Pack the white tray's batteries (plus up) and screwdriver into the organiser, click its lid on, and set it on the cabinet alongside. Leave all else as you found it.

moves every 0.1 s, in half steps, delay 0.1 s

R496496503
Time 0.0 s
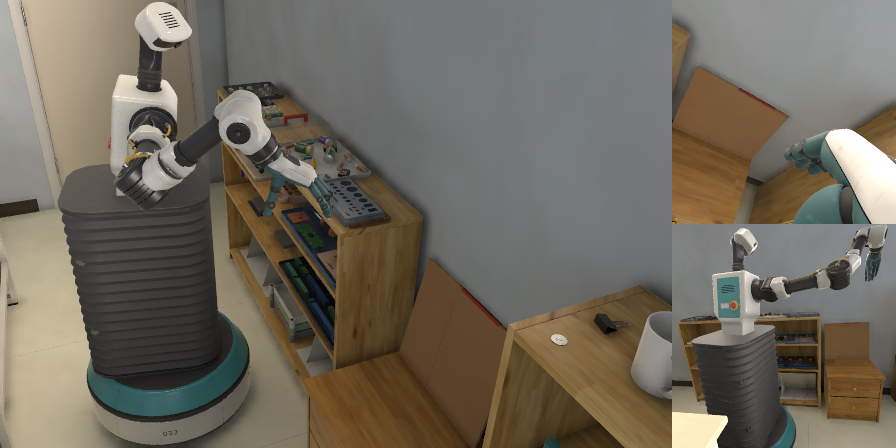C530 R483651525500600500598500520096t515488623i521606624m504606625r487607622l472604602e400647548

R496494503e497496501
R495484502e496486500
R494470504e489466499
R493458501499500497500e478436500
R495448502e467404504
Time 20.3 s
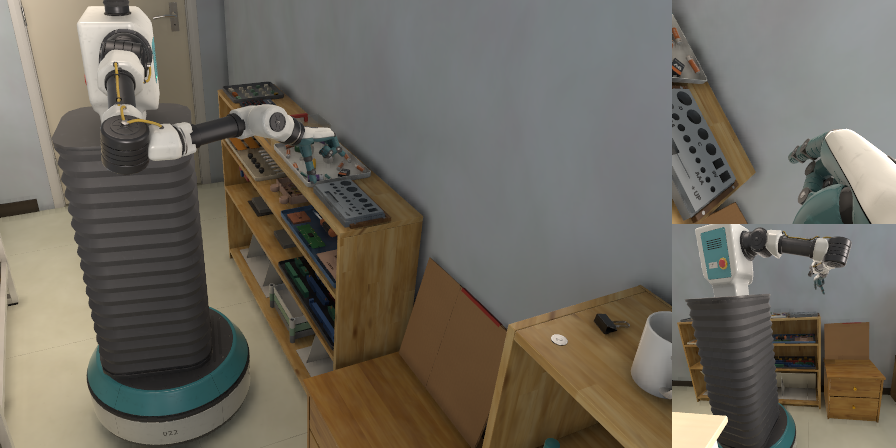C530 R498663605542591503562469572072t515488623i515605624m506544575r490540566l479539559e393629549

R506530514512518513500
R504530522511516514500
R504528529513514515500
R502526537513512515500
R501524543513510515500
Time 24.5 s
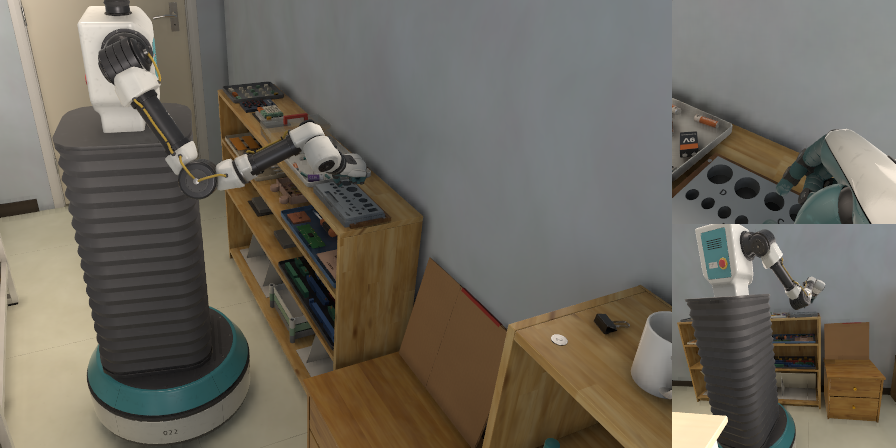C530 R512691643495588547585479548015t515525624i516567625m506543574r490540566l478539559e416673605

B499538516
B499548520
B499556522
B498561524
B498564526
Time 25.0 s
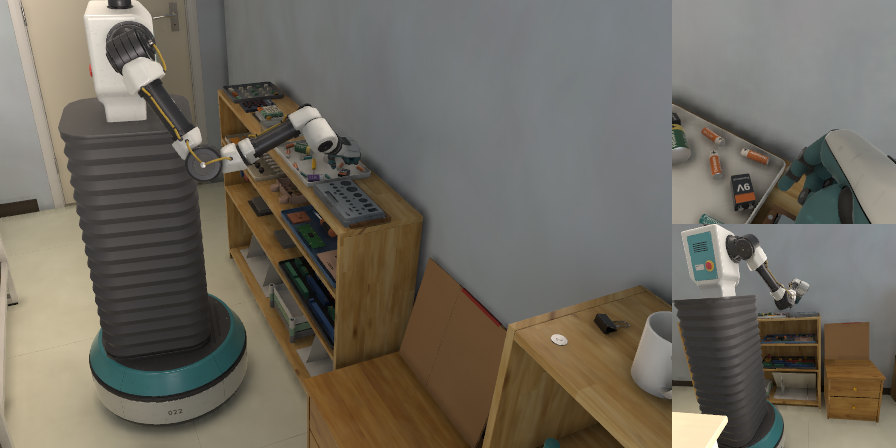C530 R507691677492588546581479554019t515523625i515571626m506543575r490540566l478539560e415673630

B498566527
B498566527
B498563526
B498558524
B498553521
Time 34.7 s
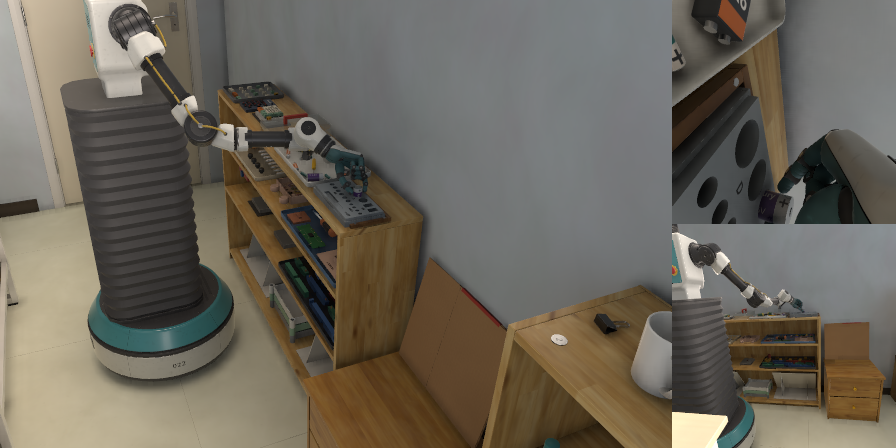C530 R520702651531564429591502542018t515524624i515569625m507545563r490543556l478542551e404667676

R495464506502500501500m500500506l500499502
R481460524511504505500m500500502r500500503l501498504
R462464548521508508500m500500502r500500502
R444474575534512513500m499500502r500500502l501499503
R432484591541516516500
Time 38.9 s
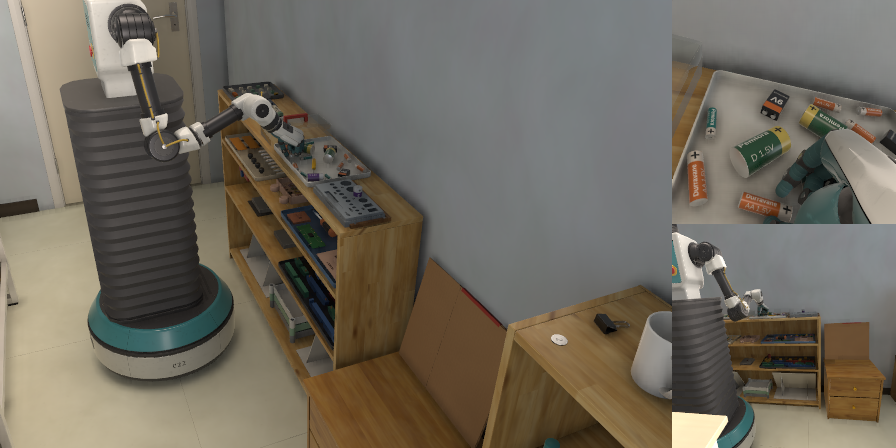C530 R468708726498596530600500505006t516532623i516561624m507543573r490541565l478539559e372685684

Rt500497501i500502501m500500502
Rt500502499i500497499m500500498r499501498l500500499
Rt500501499i500498499m500500497r500500497l500500497
R499498502t500503499i500496499m500500497
R500488500498500499500i500498500m500500497r500500497l500500497
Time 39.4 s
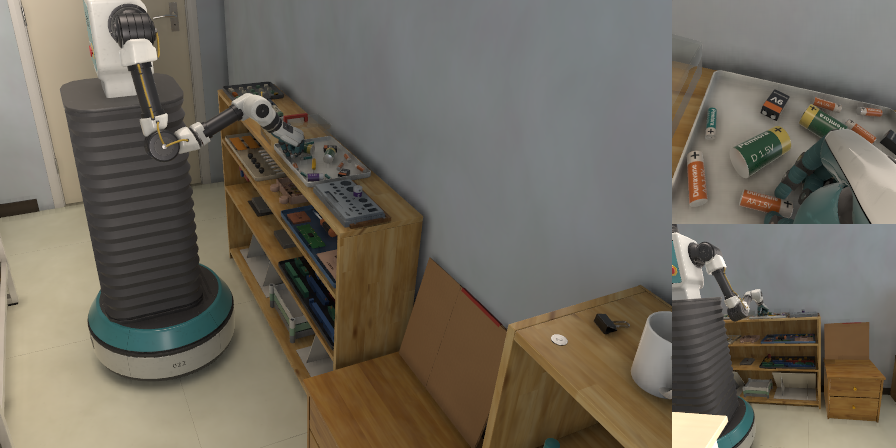C530 R468708726498596530600500505003t516534623i516560625m506543572r490540564l479539558e372685684

R502472496496500498500m500500497l500501498
R514458476485498499500
R533456447468496497500t500502500r500501499
R549458420451496495500
R560462403442496495500t500502500i500498499
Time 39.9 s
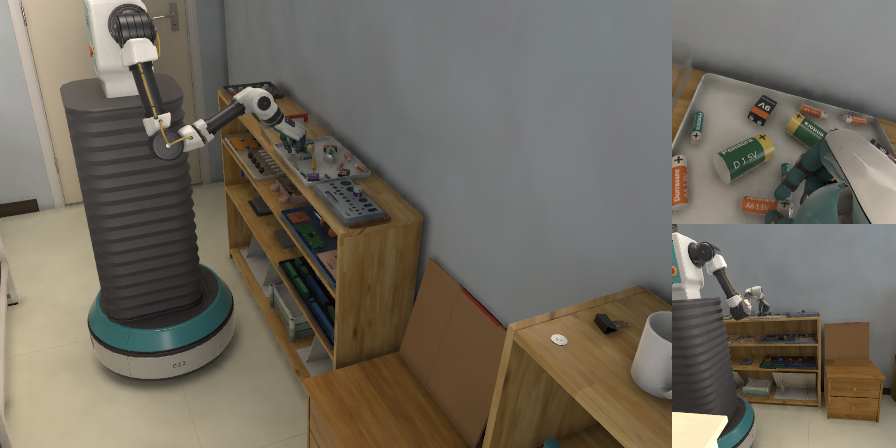C530 R471702721499598520600500507002t515534623i516559625m506543568r490540561l479540555e377683682

R563466393436496495500
R564472391434494494500t500501500
R561476392434494494500t499501501i500500501m500500506r500499506l500499505
R562478390434496494500
R563480388433496491500t500502501i500499501
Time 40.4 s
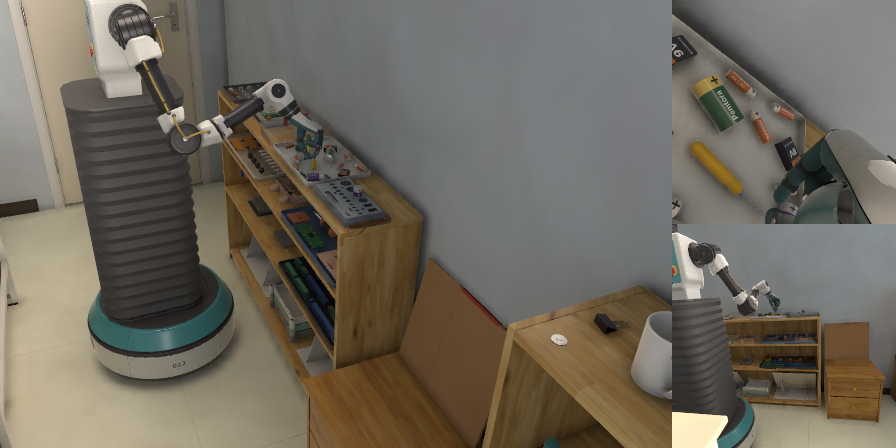C530 R486695694503595470599500511000t516536624i516557624m506543569r490540562l479540556e391678682

R563486388433494491500t500504500i500497500
R561490392436494490500t500505500i500496500
R542494425454496493500t500505500i500496500
Ri501496500
R501498498495498497500t500501500i500498500
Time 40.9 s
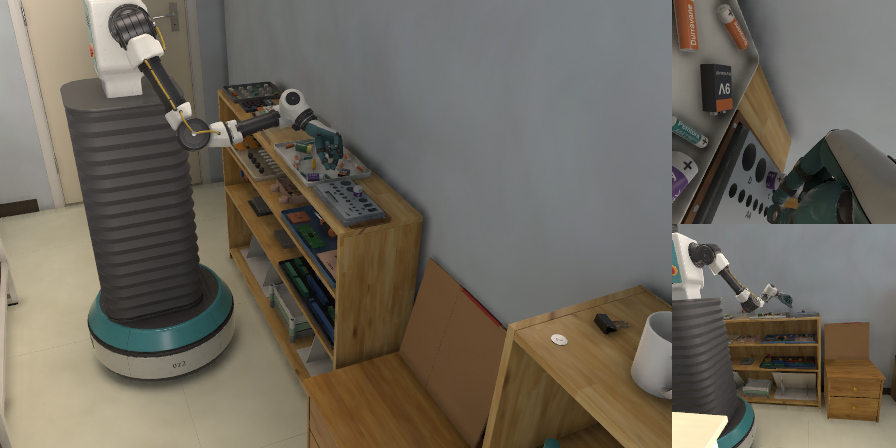C530 R501692666509568428599501514000t515541624i516555625m506543574r490540566l478539560e397674681

R496498503t501506498i501494498m500500499r500501498l501500499
Ri501495498m500500497r500500497l501500497
R497496501r500500498l501500498
R494494513t500502499i500498499r500500499
R486488529t500493500i499506500m500500501r500500501l500500501
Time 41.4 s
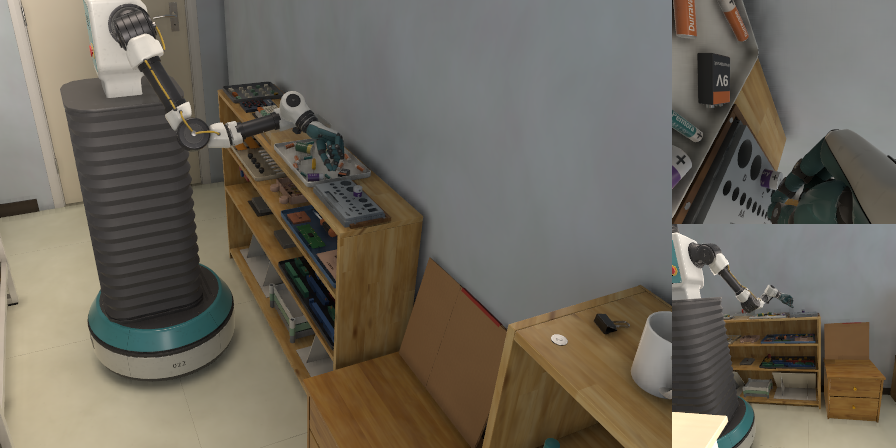C530 R501692666511567426599500515000t515542624i517553625m506543572r490540564l479539558e397675681

R474482556t500485500i499513500m500500502r500500502l500500502
R463474578t500483500i499515500
R461474581m500500502l500500501
R466478568
R479486541
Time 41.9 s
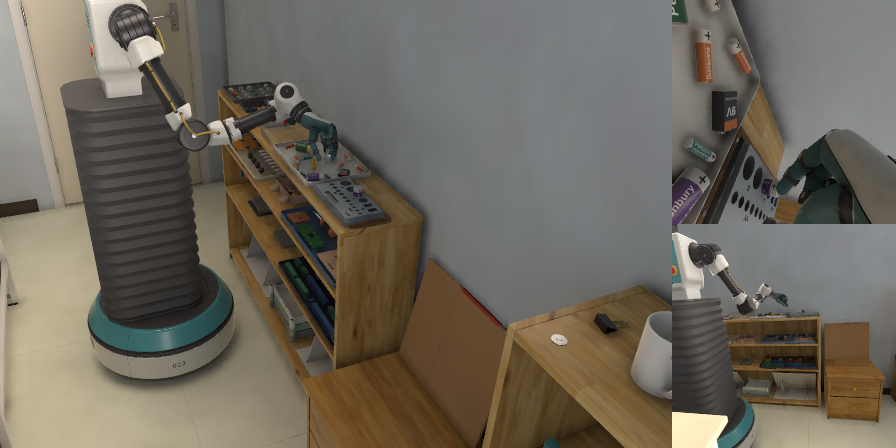C530 R495688679511567426599500515014t515526624i516567625m506543574r491540566l479539560e394679691

R491492518
hold
hold
hold
hold
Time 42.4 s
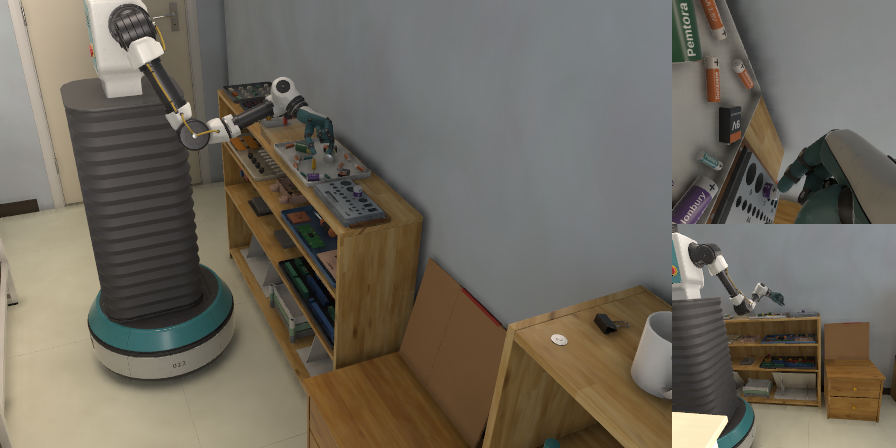C530 R493687684511567426599500515017t515524624i515569625m506543575r491540566l479539560e393680695

hold
R496496503
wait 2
R497494501
R497486501
R497476501
R497472501
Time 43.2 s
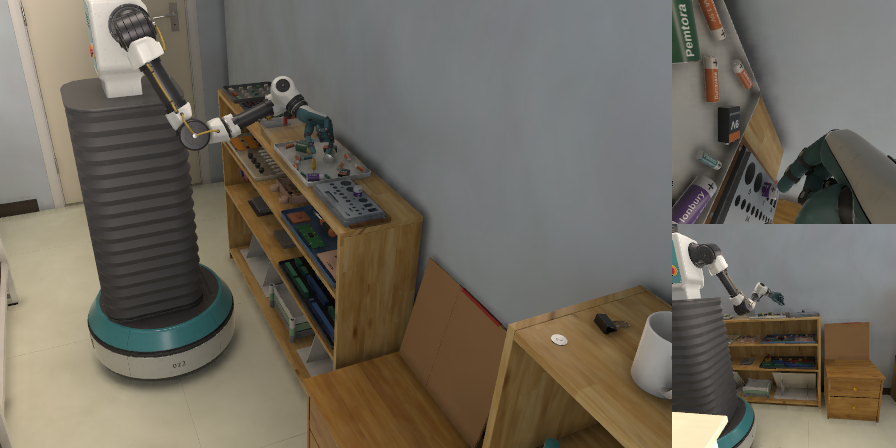C530 R493685684511567426599500515017t515524624i515569625m506543575r491540566l479539560e394680695

R497472501
R497480501
hold
hold
hold
R491486518
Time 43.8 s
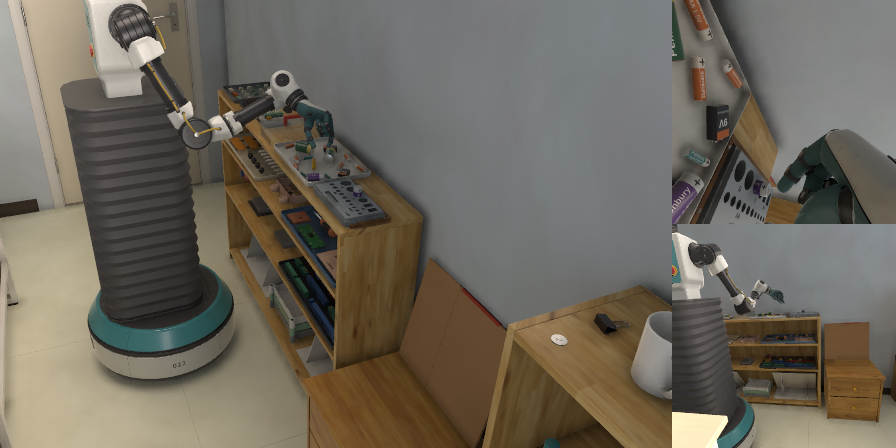C530 R493681684511567426599500515017t515524624i515569625m506543575r491540566l479539560e395679695

R482476536
R475470550
R477472546
R484480532
hold
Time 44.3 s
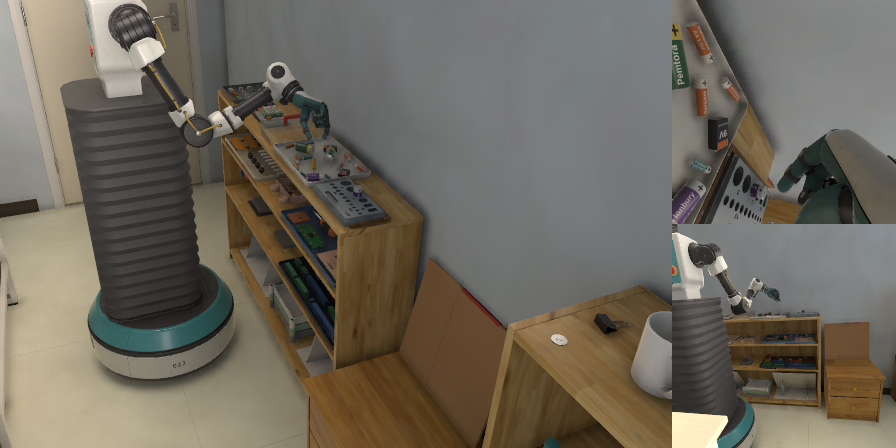C530 R489677691511567426599500515017t515524624i515569625m506543575r491540566l479539560e394680703

hold
hold
hold
R490502511511500501500t500504500i500496500
R482510522523502503500t500505499i500496499m500500499r500500499l500500499
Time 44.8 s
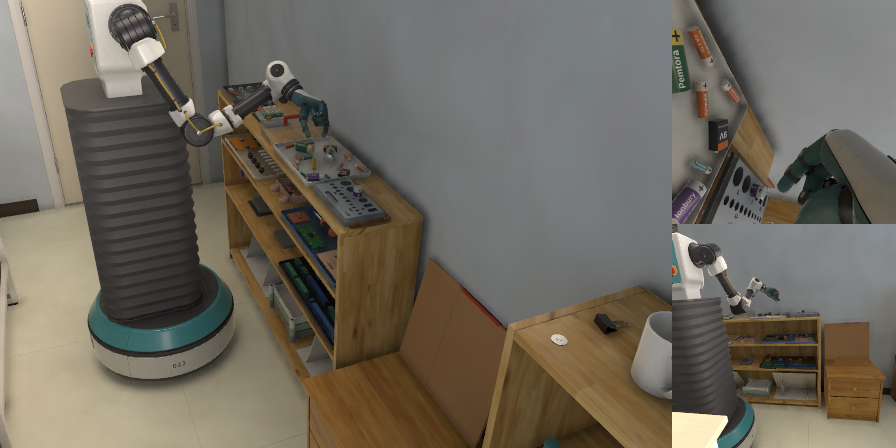C530 R489676693511567426599500514017t515524624i515569625m506543575r491540566l479539560e394680705

R470522537542504505500t500504500i500497500m500500499r499500500l500500501
R463530546556504508500t500503499i500497499l500500499
R458536553567504509500t500500501i500500501m500500501l500500501
R455540554572506509500t500502500i500498500m499500500l500500499
R453544553572506507500t500498501i500502501m500500501l501500500
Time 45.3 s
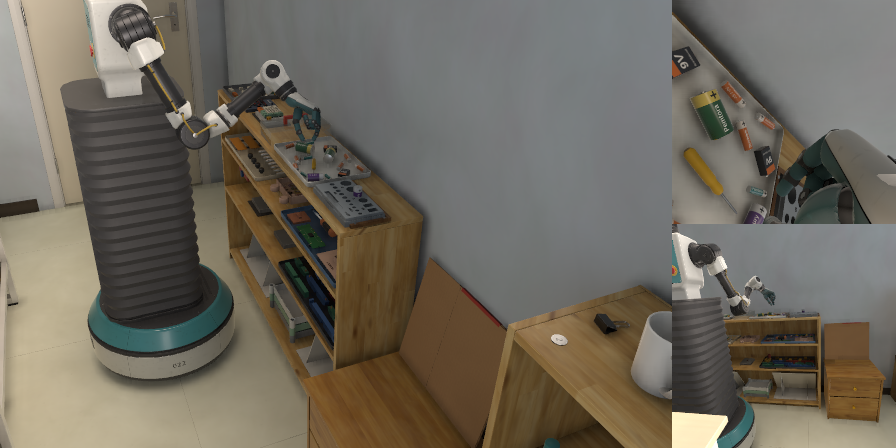C530 R482684702506589454599500512010t515529624i516565625m506543574r490540566l479539559e392681702

R453544555572506507500t500499500i499500500
R454544555572506507500
R459542551568506507500
R466536541555504505500
R474526529539502502500
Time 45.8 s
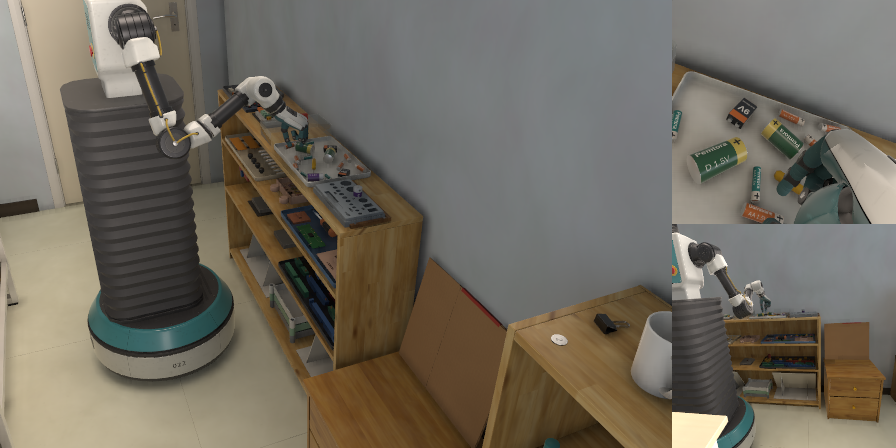C530 R472695717499599511600500507012t515528624i515566626m506543574r490540566l479539559e381682683

R487512518522502500500
hold
hold
hold
hold
hold
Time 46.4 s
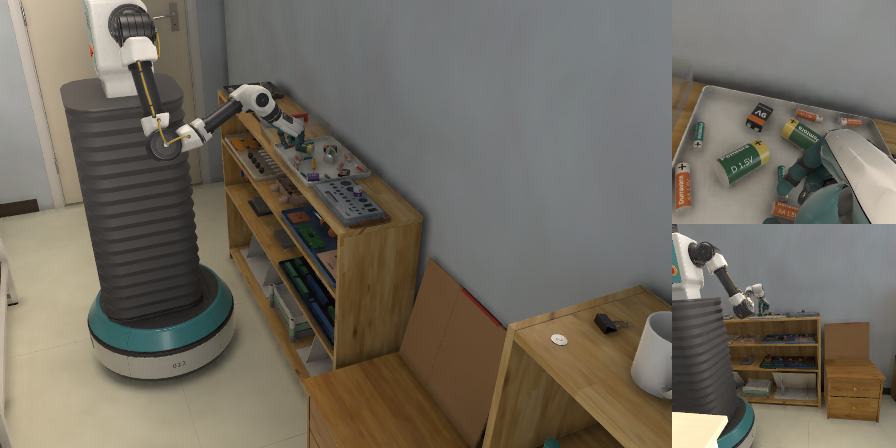C530 R468699722498596529600500506012t515528624i515566626m506543574r490540566l479539559e376681675

hold
R500500500
hold
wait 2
R504496496503496499500t500501500i500498500
R509496487504492500500i500499500
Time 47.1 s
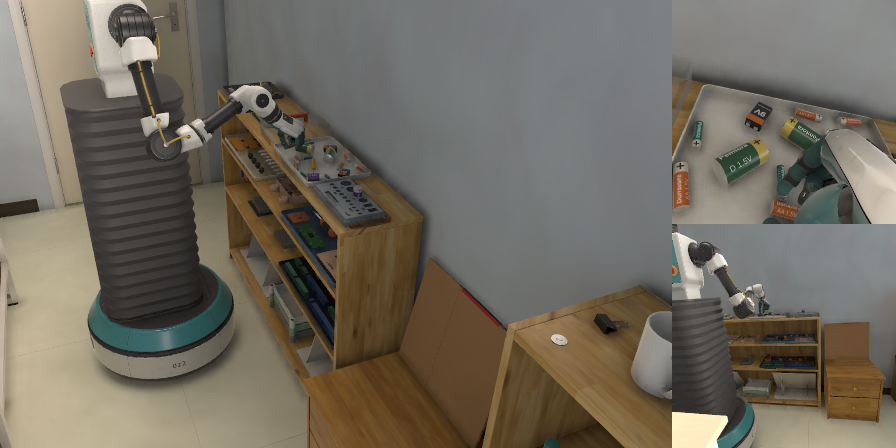C530 R468699722498596529600500506012t515528624i515566626m506543574r490540566l479539559e376681675

R517498471509488500500
R522498462513484502500
R524498456514482503500
R523496458514482503500
R519496467511486501500
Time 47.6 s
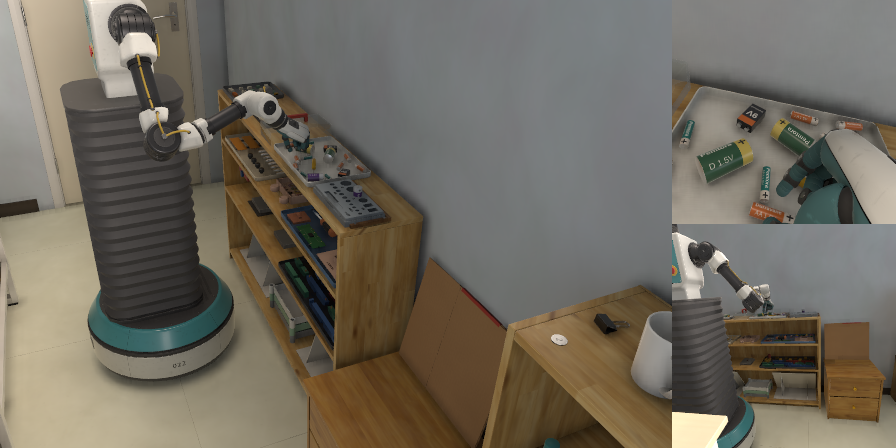C530 R472699715494593536599500516010t515529624i515565626m506543574r490540566l479539559e381669657

R513494478508492502500
R504496491504496500500
R501496498
hold
hold
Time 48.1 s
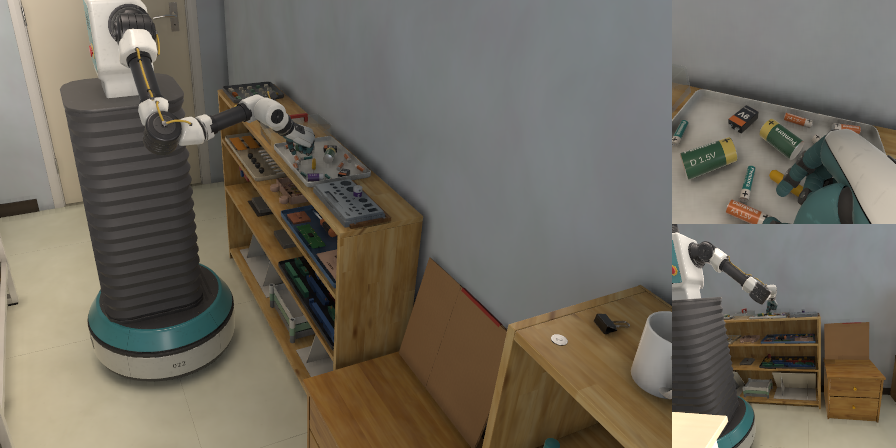C530 R475699710490591541597500523010t515529624i515565626m506543574r490540566l479539559e384660648

R497516514
R494536526499500502500
R491548527
R494544517
R496528507
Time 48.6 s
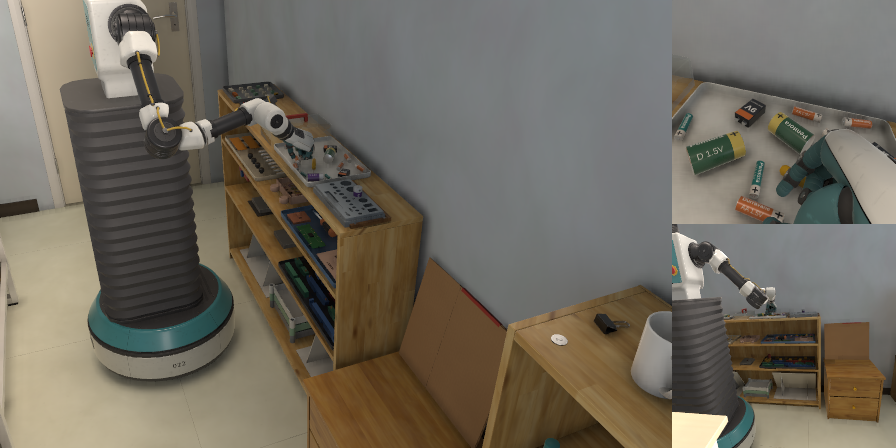C530 R474705713490591541597500523010t515529624i515565626m506543574r490540566l479539559e382667654

hold
hold
hold
Rt500504500i501495500
hold
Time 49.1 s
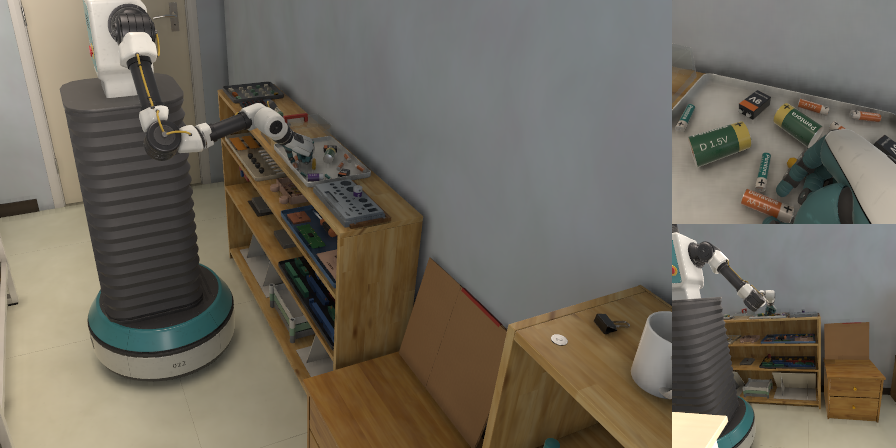C530 R474708714490591541597500523010t515529624i515565625m506543574r490540566l479539559e381670657

Ri500494500
Rt499504500i500494500
Rt499504500i500495500
Rt499500500
Rt500504499i501494498m500500499r500500499
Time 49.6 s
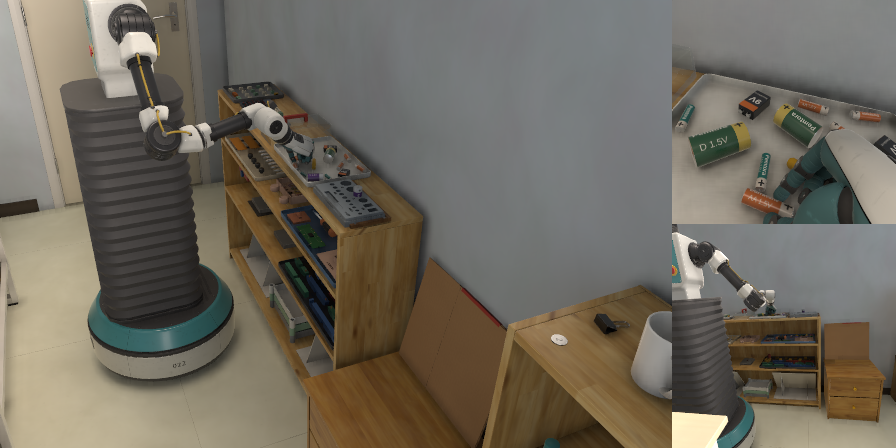C530 R474708714490591541597500523003t516533625i516559626m506543575r490540566l479539559e381669657

Rt500507498i501492497m500500497r500500497l500500497
hold
R499498502t500509498i501492498m500500497r500500497
R500494500m500500497r500500497l501501498
R501482498498500499500m500500497l501501498
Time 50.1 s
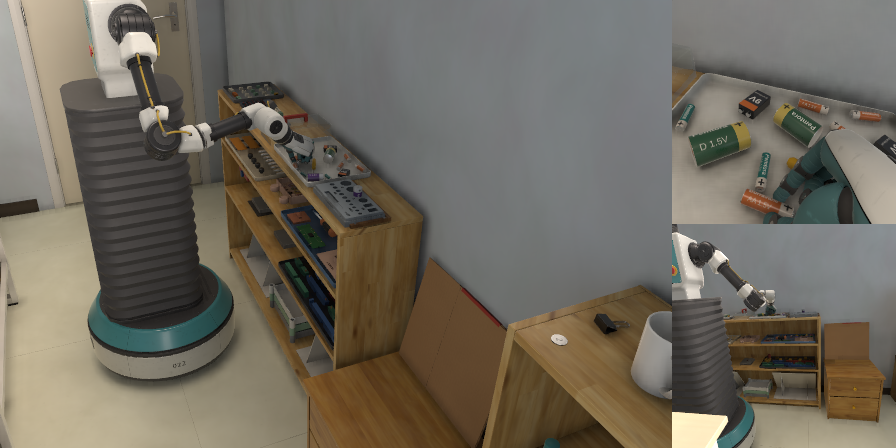C530 R474708714490591541597500523002t516533625i516557626m506543571r490540563l479539557e381669657

R504468493495500497500t500507498i501494498m500500497r500501497l501501498
R516456472479498494500t501506498i501495498m500500497l500501498
R533454447460498491500r500501499l500500499
R547456425446498487500r500501500
R551462416438498485500m500500501l500500501
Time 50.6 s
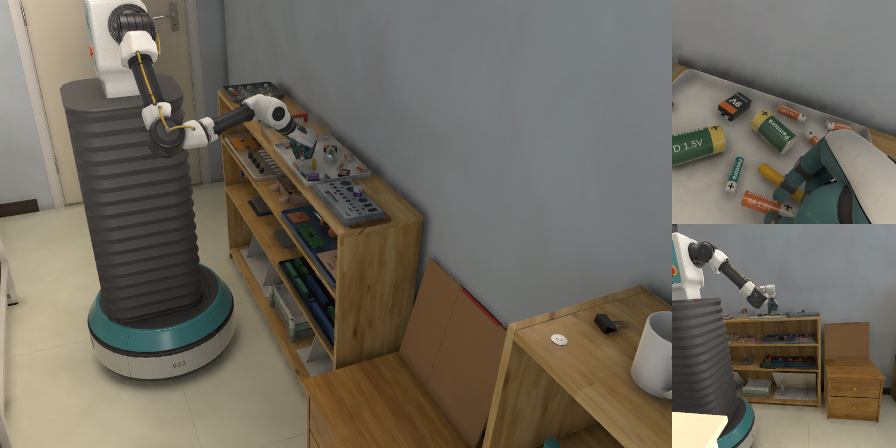C530 R477702708493595529597500524002t515533624i516557626m507544567r490541560l479541554e384666654

R554466411435496483500
R554472411435496483500i501494498
R554476411435498483500t501507498i501493498m500500499l501500500
R552478410433498482500t501508498r500501499l501500499
R552482410434498480500t502509498i501492498m500501498r500501498
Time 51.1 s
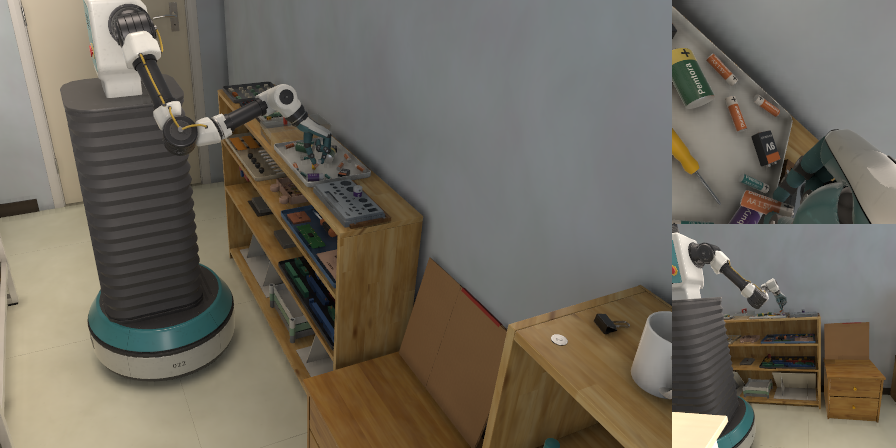C530 R492694682507596473596500526002t515533624i516557626m507544568r490541560l479541555e392667662

R552486410436496481500m500501498l500500498
R551492412437496482500
R546500422444496483500t501508498
R532512445457498487500
R518522469473498491500
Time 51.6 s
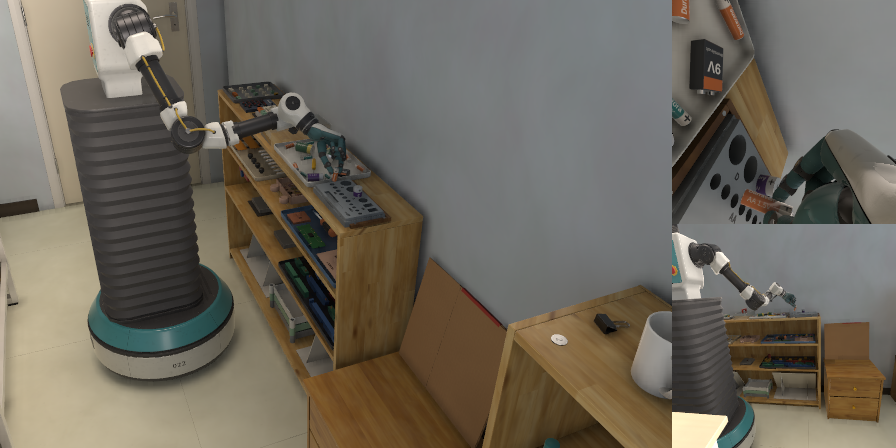C530 R504691661519572434596500528002t516534625i516557626m507545565r490542558l478541553e396670669

R506518487
Rt501506498i501494498
Rt501505498i501495498m500499501r500500501l500500501
hold
Rm500499502r500499502l501500502
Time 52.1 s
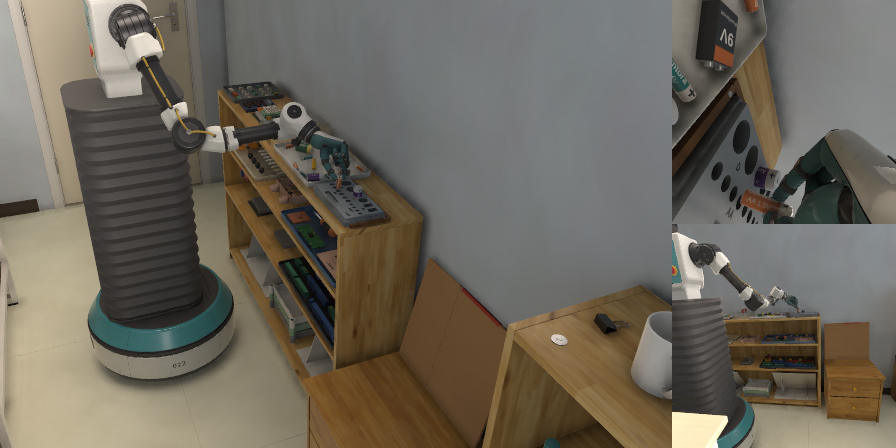C530 R507694656522563426596500529002t516533624i516557626m507544566r490542559l478541553e396671672

hold
hold
R497496501
hold
R497494501
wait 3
R496504503498500499500
R497512505496500498500
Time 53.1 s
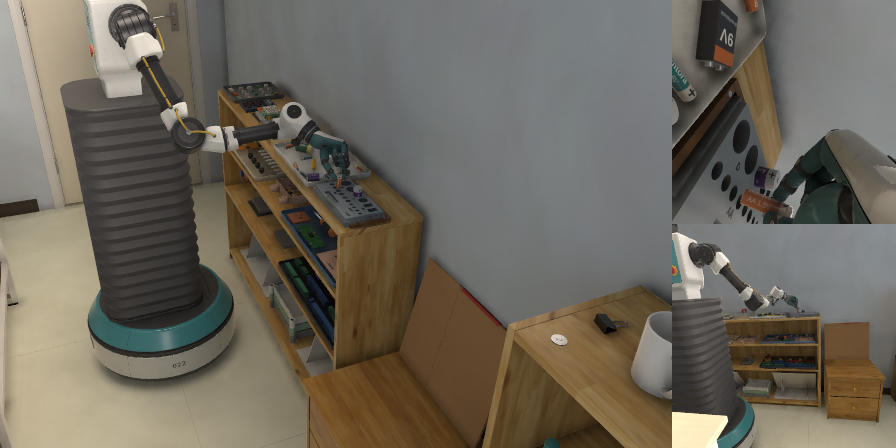C530 R507694656522563426596500529002t516533624i516557626m507544567r490541560l479541555e396671671

R497514505
R499506502
R499500497
R500498496498500499500
R498500499491500496500
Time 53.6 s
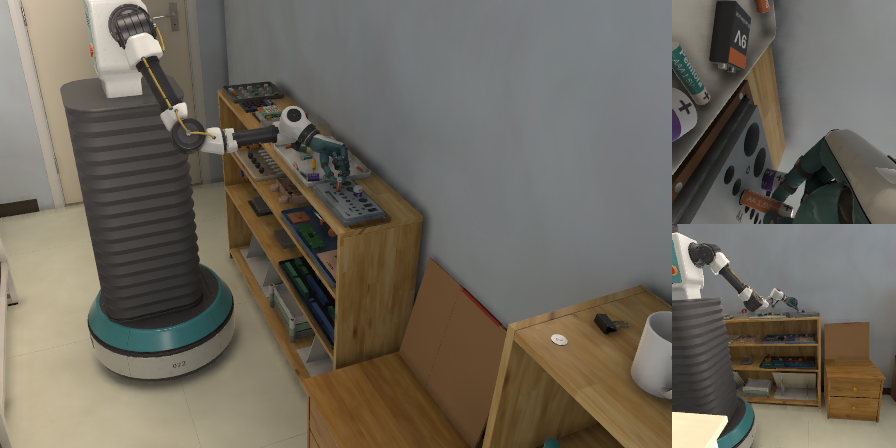C530 R507697656523562425596500529002t516533624i516557626m507544567r490541560l479541555e395672673

R497502505483500494500
R495506511
R495504511496500498500
R496502507506500501500
R496506507510500503500
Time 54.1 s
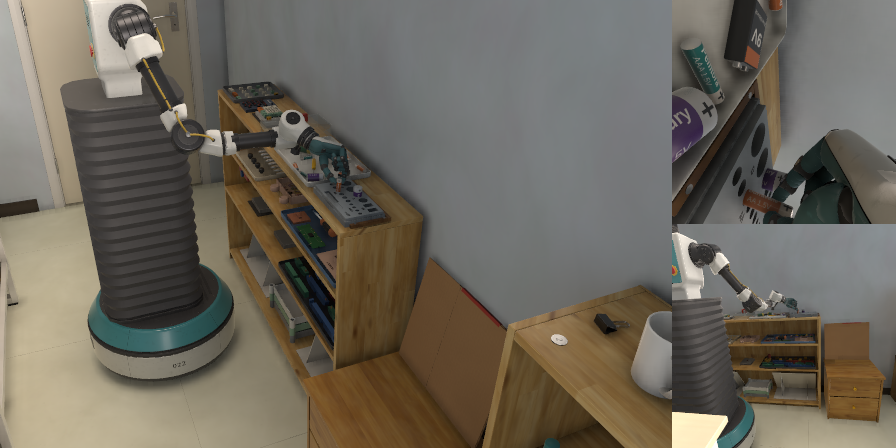C530 R506698657524556421596500529002t516533624i516557626m507544567r490541560l479541555e394674675

R497512505510500503500
R496516503508500502500
R497512501505500503500
hold
hold
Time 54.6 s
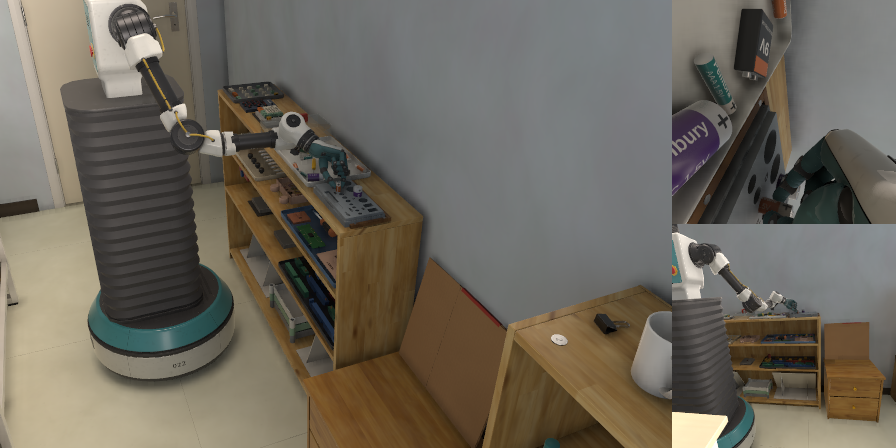C530 R506702657523562425596500529002t516534624i516557626m507544567r490541560l479541555e394674675

hold
Rt500503499i500497499
Rt499500500i500499500
Rt500498500i500502500
Rt500496500i500504500
Rt500489500i499513499m500500502r500500501l500499501
